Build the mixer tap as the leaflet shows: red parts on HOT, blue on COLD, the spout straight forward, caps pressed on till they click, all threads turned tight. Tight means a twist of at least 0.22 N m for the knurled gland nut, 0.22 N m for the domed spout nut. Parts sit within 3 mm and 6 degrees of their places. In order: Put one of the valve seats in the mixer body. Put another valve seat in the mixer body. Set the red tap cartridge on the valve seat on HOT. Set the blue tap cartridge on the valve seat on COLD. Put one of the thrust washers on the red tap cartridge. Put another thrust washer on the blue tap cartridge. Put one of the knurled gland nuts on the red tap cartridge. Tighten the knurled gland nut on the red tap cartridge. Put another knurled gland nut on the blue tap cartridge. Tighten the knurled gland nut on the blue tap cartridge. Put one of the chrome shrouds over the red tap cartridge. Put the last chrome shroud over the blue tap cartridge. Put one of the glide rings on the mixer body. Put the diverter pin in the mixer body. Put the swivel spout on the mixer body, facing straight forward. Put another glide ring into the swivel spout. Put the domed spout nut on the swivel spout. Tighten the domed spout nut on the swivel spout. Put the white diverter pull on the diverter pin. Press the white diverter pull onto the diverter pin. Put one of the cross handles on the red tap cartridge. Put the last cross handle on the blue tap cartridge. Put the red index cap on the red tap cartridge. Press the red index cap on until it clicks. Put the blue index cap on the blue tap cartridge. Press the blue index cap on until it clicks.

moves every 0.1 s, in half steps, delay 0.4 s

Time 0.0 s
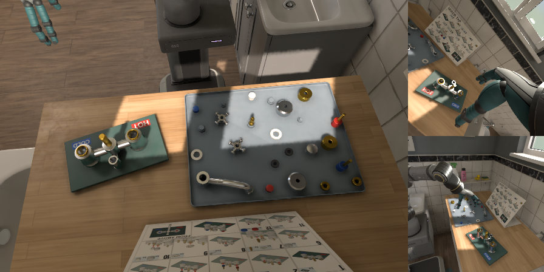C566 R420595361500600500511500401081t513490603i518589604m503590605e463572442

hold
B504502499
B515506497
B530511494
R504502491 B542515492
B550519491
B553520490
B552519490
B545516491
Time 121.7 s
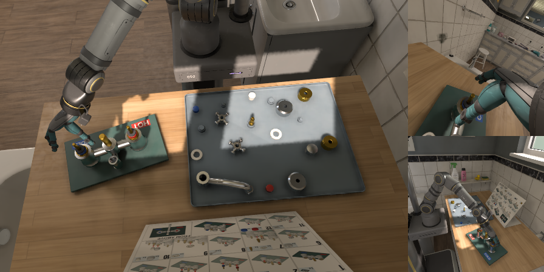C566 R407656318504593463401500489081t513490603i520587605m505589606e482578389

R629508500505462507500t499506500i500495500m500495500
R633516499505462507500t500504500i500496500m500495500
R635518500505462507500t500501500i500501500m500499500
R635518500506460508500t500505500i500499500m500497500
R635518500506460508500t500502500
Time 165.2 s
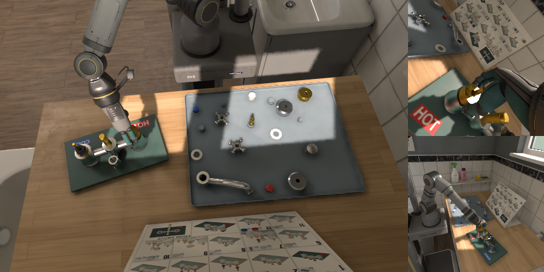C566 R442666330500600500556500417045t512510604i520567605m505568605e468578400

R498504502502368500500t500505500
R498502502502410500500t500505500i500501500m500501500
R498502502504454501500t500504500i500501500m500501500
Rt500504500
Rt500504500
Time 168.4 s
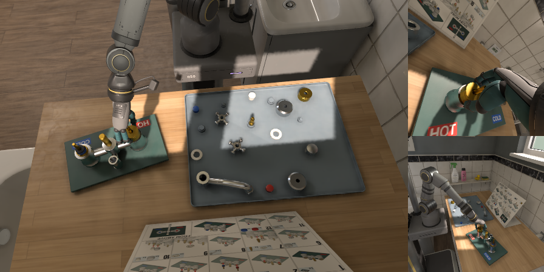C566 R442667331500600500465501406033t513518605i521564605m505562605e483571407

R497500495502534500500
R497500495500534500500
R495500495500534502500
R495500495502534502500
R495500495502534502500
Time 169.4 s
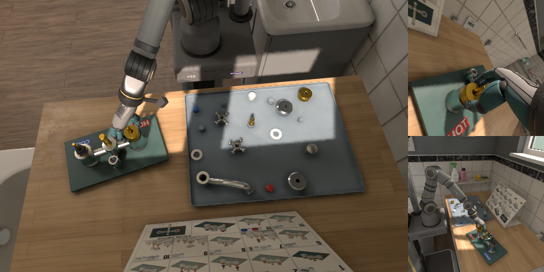C566 R443667331501600500423501436033t511517605i521563605m505562605e497573400

R495500495502532502500
R495500497502532502500
R495500497502534502500
R495500497502534502500
R493500496502534500500
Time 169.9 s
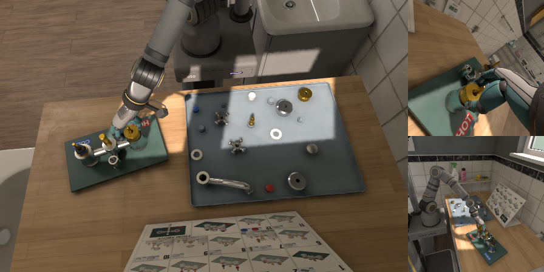C566 R443667331501600499409501459033t510517605i520563605m505562605e507576394

R493500496502534500500
R493500496504534501500t508539483m500485495
R495500497503534503500
R495500497502534502500
R495500497502534502500
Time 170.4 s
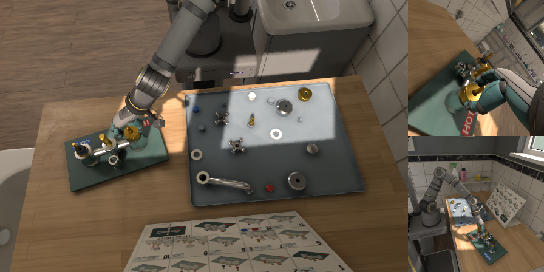C566 R443667331501600499401501484033t511517604i520562605m505561605e512581388

R493500496502534500500
R493500496502534500500
R493498496502534500500
R493500496502534500500
R493500496502534500500
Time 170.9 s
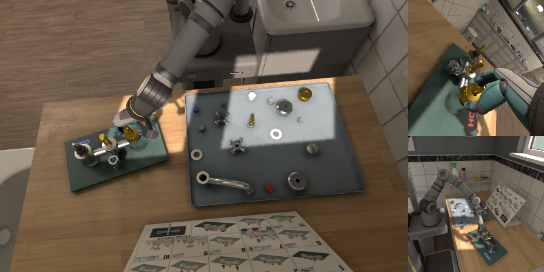C566 R443667331500600499401500511033t512516604i520562605m505561605e516586383

R493500496502534500500
R493498496502534502500
R492498498502534502500
R494498499502534500500
R492500498502534500500t511539483
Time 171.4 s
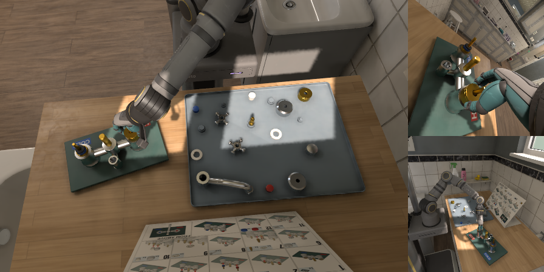C566 R443667331501600499407501537033t510516604i520562605m505561605e516591378

R492500498502534500500
R492498498502534500500
R492498498502534500500
R492498498502534500500
R492498498502534500500
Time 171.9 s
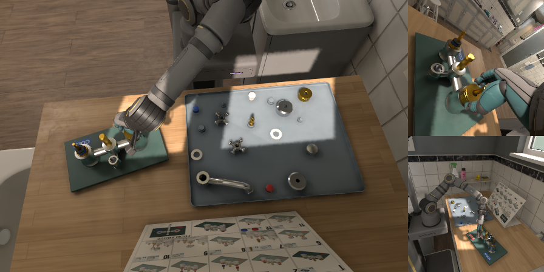C566 R443667330500600499420501560033t510516604i520562605m505562605e514596373

R492498498502532500500
R492498498502526500500t512540483
R494498499502520500500
R494498499502514500500
R494498501502512500500t514540483
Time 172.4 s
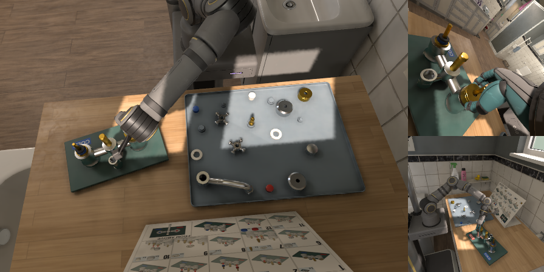C566 R443667330500600499438501578033t509517604i520562605m505562605e510600368

R494498501502512500500
R492498500502512500500
hold
Rt515540482
hold
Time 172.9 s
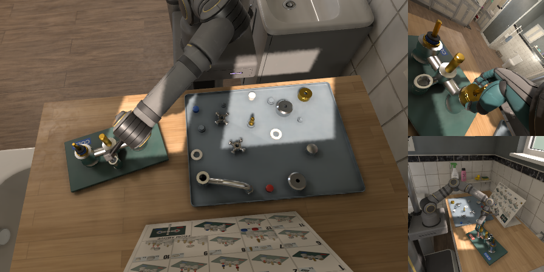C566 R443667330500600500449500586033t509517604i520562605m506562605e508602367

hold
R496500499500500500500
hold
R496500499
Rt515540481i497483495
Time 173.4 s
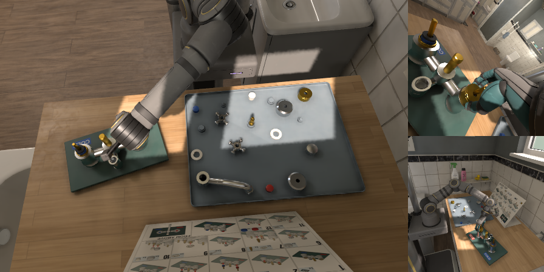C566 R443667330500600500452500588033t509517604i520562605m506562605e508603366

Rt510526492i498489498m499490497
Rt501504500i500498500m500498500
Rt499499500i501500500m500501500
Rt500499500i500501500m501501500
Rt501499500i500502500m500502500
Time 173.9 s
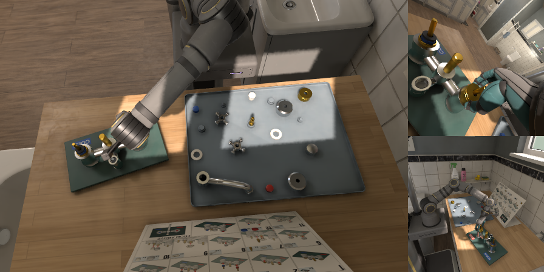C566 R443667330500600499452501588033t511517604i520563605m506562605e508602366

Rt502499500i500503500m500502500
Rt503492499i500507500m500507500
Rt504493499i500505500
Rt503496500i500502500m500503500
Rt501501501i500499500m500499500
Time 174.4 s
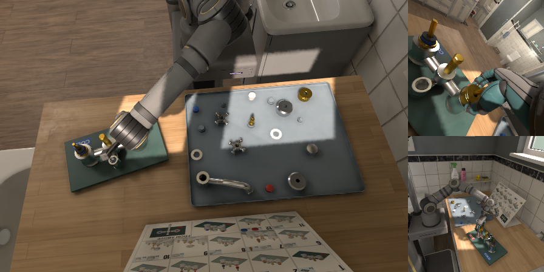C566 R442667330500600499452501588039t509513605i520565605m506565605e508603366

R500498500500484500500
R496498499500440500500t500503500m500498500
R496498501500396500500
R496498501502368500500
R498498502502360502500t500504500i500495500m500495500
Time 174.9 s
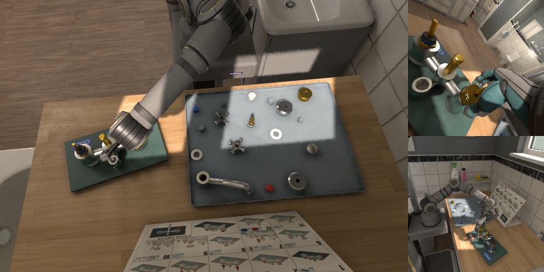C566 R442667330500600500452500588049t513508605i520569605m506570605e508602366

R498500500500358502500t499500500m500495500
R500502500500376500500t499500500i500495500m500494500
R500502502500420500500i500495500m500494500
Ri500495500m500494500
Rt500501500i500495500m500494500
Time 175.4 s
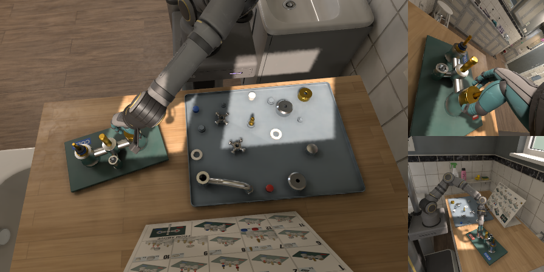C566 R441667330500600500403500523044t513510604i520566605m506566606e515586383

R500500498i500495500m500499500
Rt500504500i499499500m500498499
Rt501514499i499495499m500494498
Rt502525495i498490497m499488495
R500500500500504500500t502528494i498487496m499486495
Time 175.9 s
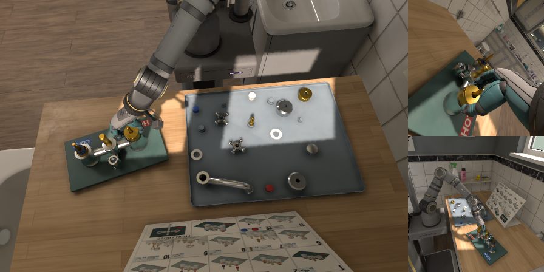C566 R441667330500600500403500477038t513509605i521559606m506559606e511580390

R500500500500514500500t502528493i498485496m499484494
R498498500500524500500
R498498500500530500500t503531491i498484495m500483493
R498500500500534500500t505535489i497482494m500481492
R500500500500534500500t507538487i497481493m499480491
R500500500500534500500t509538487
R500498502500534500500
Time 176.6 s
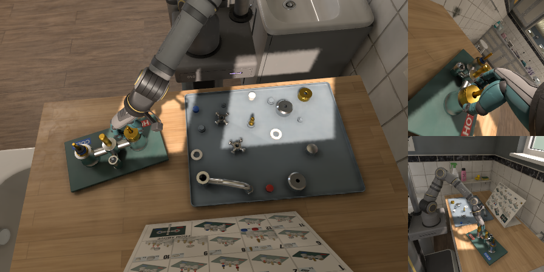C566 R442667330500600500401500487034t510512604i520558605m505558605e513582387

R500498502500530500500t512538487
R500498502500524500500
R498498500500518500500t514537487
R500498500500514500500
R500500500500498500500t516538486
